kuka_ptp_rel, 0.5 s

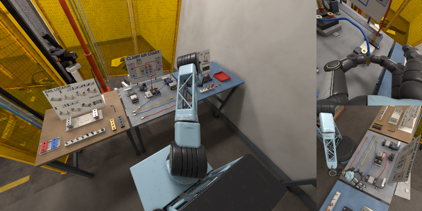R joints 34 67 -26 81 -74 -66 115, 782 -532 110, 82 22 -52, 42 -86 30, 7, tips 0 -18 158, 30 98 174, 0 12 161, -30 99 174. Torso joints 633. Camera 7 166 930, 56 -31 -77, -49 -87 0

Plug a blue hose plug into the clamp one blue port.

PTP_REL {A1 4.23, A2 1.48, A3 8.69, A4 2.88, A5 14.66, A6 -4.02, A7 -2.84}
GRIP(0.0)
SET_thumb({thumb_x 0.0, thumb_y 1.0, thumb_z -1.0})
SET_index({index_x 0.0, index_y -2.4, index_z 0.7})
SET_middle({middle_x 0.0, middle_y -1.1, middle_z -1.0})
SET_ring({ring_x 0.0, ring_y -2.7, ring_z 1.4})
